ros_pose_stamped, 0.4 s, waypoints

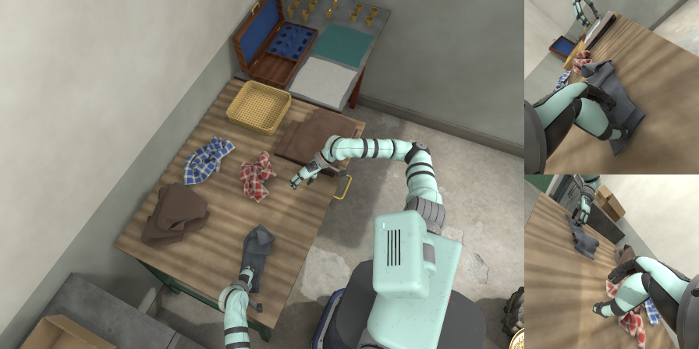R 483 -285 902, 17 20 -96, 62 74 26, 49, tips 13 9 104, 17 70 105, 4 70 105. L 508 107 816, 1 -3 -100, -28 96 -3, 40, tips 13 -13 104, 18 -66 106, 4 -66 105. Base. Camera 256 355 2148, 26 -43 -86, -89 -45 -5
right_pose: {position: {x: 0.4829, y: -0.2846, z: 0.9020}, orientation: {x: 0.341, y: 0.931, z: 0.125, w: 0.046}}
right_gripper: {position: 0.0487}
right_thumb: {thumb_x: 0.0128, thumb_y: 0.0086, thumb_z: 0.1044}
right_index: {index_x: 0.0175, index_y: 0.0700, index_z: 0.1052}
right_middle: {middle_x: 0.0037, middle_y: 0.0697, middle_z: 0.1052}
left_pose: {position: {x: 0.5083, y: 0.1073, z: 0.8164}, orientation: {x: -0.142, y: 0.990, z: -0.017, w: 0.003}}
left_gripper: {position: 0.0402}
left_thumb: {thumb_x: 0.0129, thumb_y: -0.0129, thumb_z: 0.1044}
left_index: {index_x: 0.0177, index_y: -0.0660, index_z: 0.1055}
left_middle: {middle_x: 0.0040, middle_y: -0.0656, middle_z: 0.1048}
base: {forward: 0.0000, left: 0.0000, turn_left: 0.000}

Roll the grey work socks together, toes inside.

right_pose: {position: {x: 0.4821, y: -0.2848, z: 0.9026}, orientation: {x: 0.347, y: 0.928, z: 0.127, w: 0.046}}
right_gripper: {position: 0.0491}
right_thumb: {thumb_x: 0.0128, thumb_y: 0.0087, thumb_z: 0.1045}
right_index: {index_x: 0.0175, index_y: 0.0701, index_z: 0.1051}
right_middle: {middle_x: 0.0036, middle_y: 0.0694, middle_z: 0.1049}
left_pose: {position: {x: 0.5086, y: 0.1068, z: 0.8167}, orientation: {x: -0.142, y: 0.990, z: -0.017, w: 0.003}}
left_gripper: {position: 0.0302}
left_thumb: {thumb_x: 0.0129, thumb_y: -0.0179, thumb_z: 0.1044}
left_index: {index_x: 0.0177, index_y: -0.0600, index_z: 0.1055}
left_middle: {middle_x: 0.0030, middle_y: -0.0615, middle_z: 0.1048}
base: {forward: 0.0002, left: 0.0000, turn_left: 0.000}
